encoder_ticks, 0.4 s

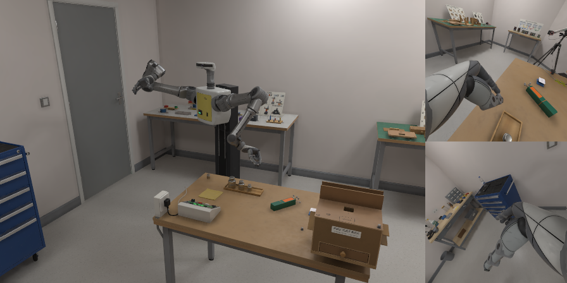R joints 90 55 -37 109 -119 91 -43, 627 -53 608, 51 73 -46, 72 -65 -23, 104, tips 9 -10 133, 25 112 135, 7 113 135, -11 113 131. L joints 60 112 -109 115 -126 86 32, 189 728 171, 18 69 -70, 97 -25 0, 1, tips 16 -37 134, 17 -61 136, 7 -47 74, -11 -45 66. Torso joints 699. Base. Camera 1507 2128 962, -54 -78 -32, -82 57 -1
3069,2674,1622,3287,693,3084,1564,104,9,-10,133,25,112,135,7,113,135,-11,113,131,2730,3323,805,3360,609,3025,2416,1,16,-37,134,17,-61,136,7,-47,74,-11,-45,66,699,0,0,2048

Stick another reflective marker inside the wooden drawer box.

3071,2673,1622,3288,692,3086,1566,104,9,-10,133,25,112,135,7,113,135,-11,113,131,2730,3323,804,3359,608,3022,2416,0,17,-42,133,18,-57,135,7,-47,75,-11,-44,67,699,-11,41,2035
